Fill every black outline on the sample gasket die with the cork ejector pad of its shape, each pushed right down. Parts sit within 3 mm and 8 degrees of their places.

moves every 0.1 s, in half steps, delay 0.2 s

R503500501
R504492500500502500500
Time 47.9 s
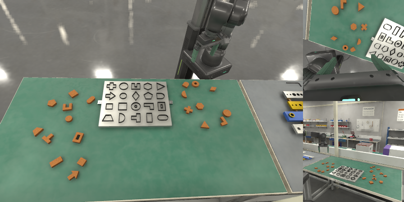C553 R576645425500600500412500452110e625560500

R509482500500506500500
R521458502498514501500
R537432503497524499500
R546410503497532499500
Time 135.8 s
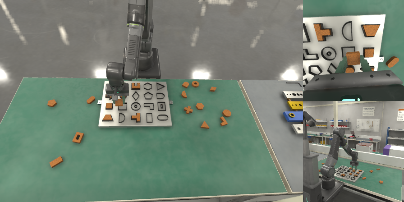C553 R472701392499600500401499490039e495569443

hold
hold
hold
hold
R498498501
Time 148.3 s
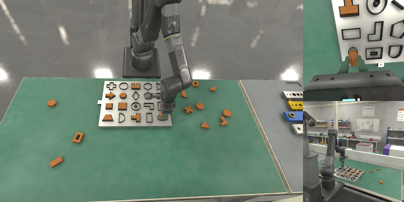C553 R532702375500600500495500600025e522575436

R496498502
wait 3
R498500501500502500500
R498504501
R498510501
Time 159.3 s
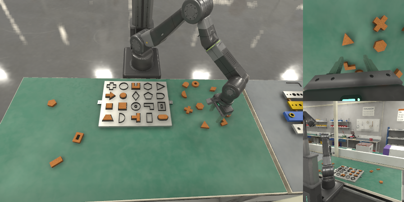C553 R601700375500600500470500595062e557590437

R538504502499496498500
R519502502
hold
R501498502
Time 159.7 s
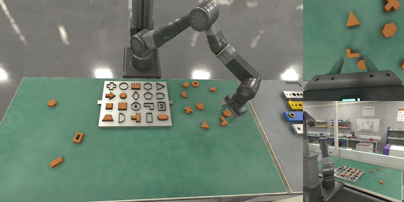C553 R618701375500600500464500593062e564597436

R498498501500498500500
R498498501
R498498501500500500500
hold
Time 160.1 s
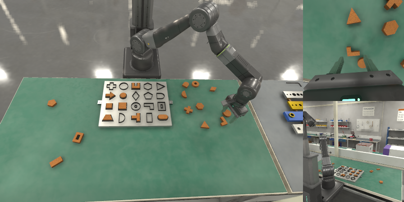C553 R619701375500600500464500593062e565597436

R498504501
R498512501
R498524501
R499534503
R499538503
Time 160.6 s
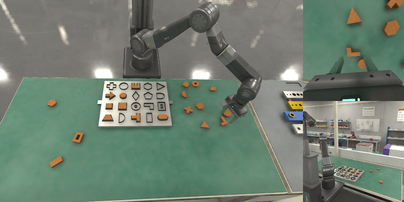C553 R619702375500600500464500593062e565598436

R499532503
R498520501
R498510501
hold
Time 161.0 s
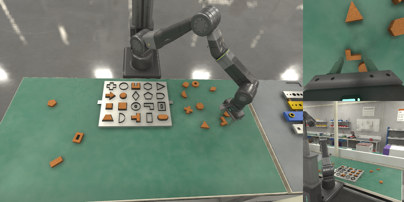C553 R619710375500600500464500593062e568601434

hold
R498498501500500500460
R498498501500500500460
R496498502500500500460
hold
R499498503499500498460
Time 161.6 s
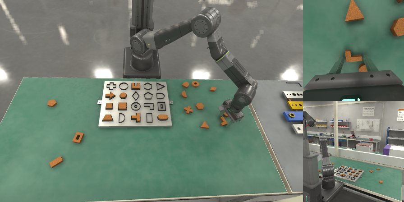C553 R619712375500600500464500593062e568602434

R499498503499500498490
R499498503500500500490
R498498501500500500490
hold
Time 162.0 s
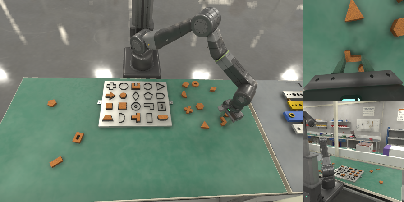C553 R619712375501600500464500593047e568602434

hold
hold
hold
R498486501
R493472503500498500500
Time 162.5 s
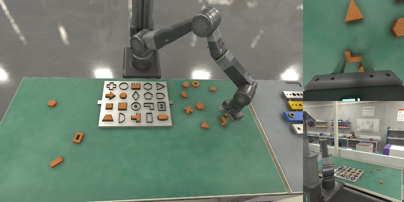C553 R619712375500600500464500593047e568602434

R472454506500492500500
R448446511500484500500
R422452516500474500500
R404468520500468500500
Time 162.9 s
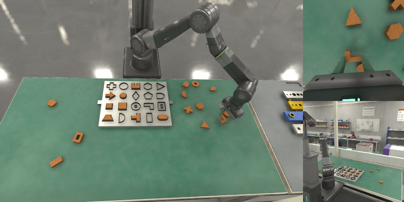C553 R615705375500600500460500592047e565598435

R394482522500464500500
R391492521501464502500
R391498521501464502500
R394500522500464500500
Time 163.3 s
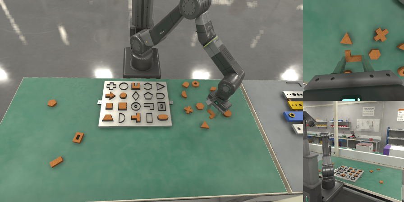C553 R595699379501600500439501579047e553586439

R392500523500464500500
R391498521499464503500
R391498521499464503500
R393498520500464500500
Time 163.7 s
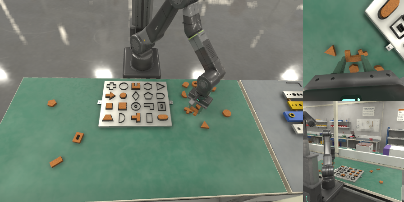C553 R575699383501600500422501563047e540578442

R393498520500464500500
R391498521500464500500
R392500523501464502500
R394500522501464502500
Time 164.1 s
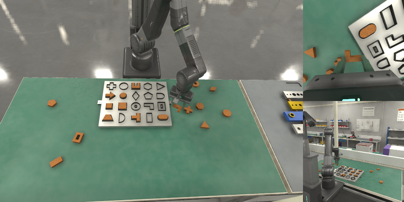C553 R549699388501600500407501536047e529572445

R395500521498466501500
R399502520498466501500
R413508518501470502500
R431512514501478502500
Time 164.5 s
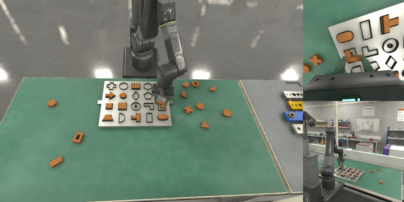C553 R529699392501600500401501514047e518568449

R456510509501486502500
R476506505500492500500
hold
hold
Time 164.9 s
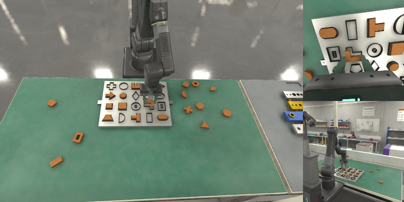C553 R513702395500600500400500496047e512568448

hold
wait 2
R500500500
hold
hold
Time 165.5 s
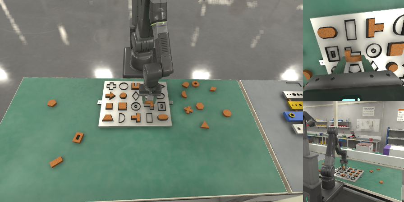C553 R513702395501600500400501496047e512568448

hold
R500502500498498501500
R500504500
R501510502
R501514502
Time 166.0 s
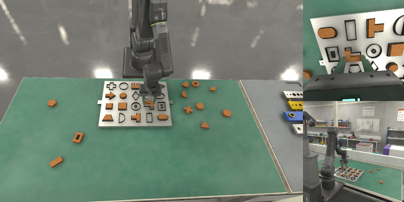C553 R513702394501600500400501495047e512568447

R501514502
R500512500
R498510501
R499508503500500500510
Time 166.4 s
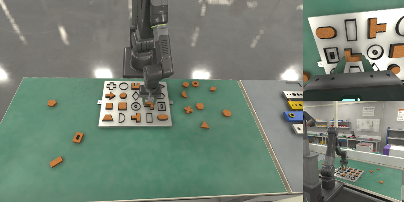C553 R513705394500600500400500495047e513569445

R499508503500500500507
hold
hold
R500496500
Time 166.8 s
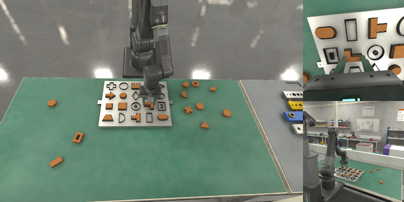C553 R513706394500600499400500495054e513569445

R500486500
R500478500
R504480498
R508486498
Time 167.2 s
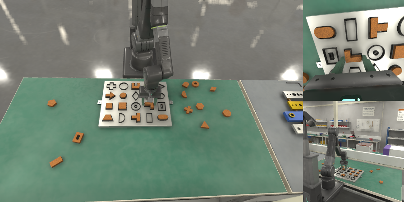C553 R513706394500600500400500495054e513569445

hold
hold
R500500500
R500500500500500500464
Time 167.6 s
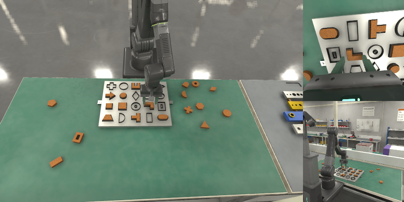C553 R514703394500600500400500495054e513568447

hold
hold
hold
hold
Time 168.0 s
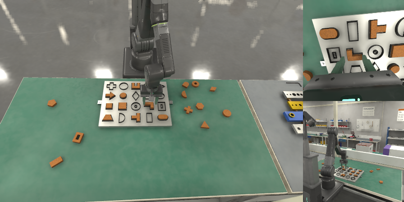C553 R514703394500600500400500495054e513568447

hold
R499504503
R499512503
R500516500
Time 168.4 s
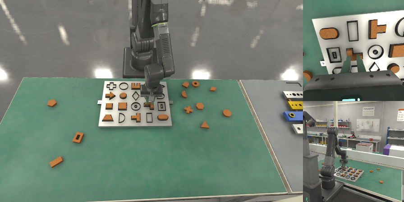C553 R514703394500600500400500495018e513568447

R500514500
R500518500
R500522500
R500528500
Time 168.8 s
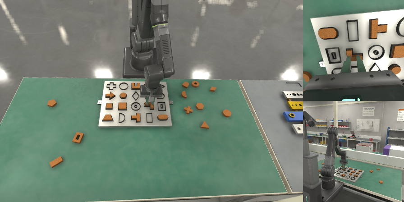C553 R514704394500600500400500495018e514569446

R500534500
R500534500
hold
hold
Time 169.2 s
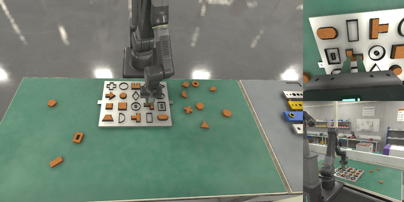C553 R514706394500600499400500494018e514569444

R500516500
R502506499502500499537
R512486497500498500500
R526468490500496500500
R553468480500492500500
